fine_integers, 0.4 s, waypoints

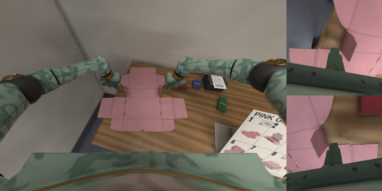R 529 -162 867, 1 24 -97, -1 -97 -24, 0. L 530 166 868, 1 -25 -97, -1 -97 25, 0. Base. Head 0 57. Camera 112 0 1436, 54 0 -84, 0 -100 0
52939,-16233,86750,-29006,155,-120,0,53001,16614,86790,28925,-91,174,0,0,0,0,16,9999

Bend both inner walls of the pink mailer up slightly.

46170,-25434,85567,-31131,151,-77,4,46490,25970,85593,30951,-98,161,9,2,12,0,37,10001
